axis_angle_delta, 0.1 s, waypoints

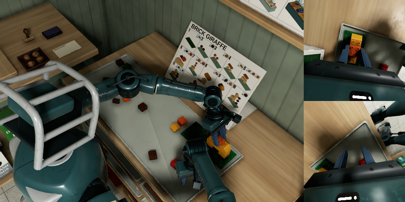R 398 -167 72, 0 0 -100, -94 34 0, 43. L 587 -108 94, 5 -34 -94, -99 -14 0, 30. Base. Camera -1 -532 1140, 35 54 -77, 83 -55 -1

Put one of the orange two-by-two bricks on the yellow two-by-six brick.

right position: 0.0 0.0 0.0
left position: 0.0 -0.1 -1.1; rotation: -0.08 -0.06 0.99 0.5; gripper: 0.0
base: 0.0 0.0 0.0
